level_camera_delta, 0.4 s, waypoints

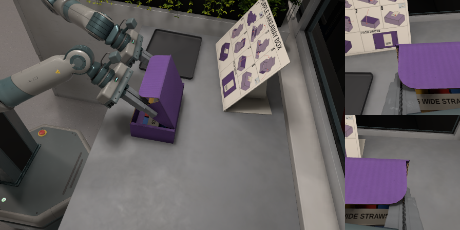R -19 627 495, 78 59 -19, -27 5 -96, 2. L 14 628 687, 80 59 -7, -6 -5 -100, 2. Base. Camera 1565, 5 79 61, 100 -7 0

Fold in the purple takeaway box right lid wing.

R481530504493501460498 L481531503493499460498 B500500500
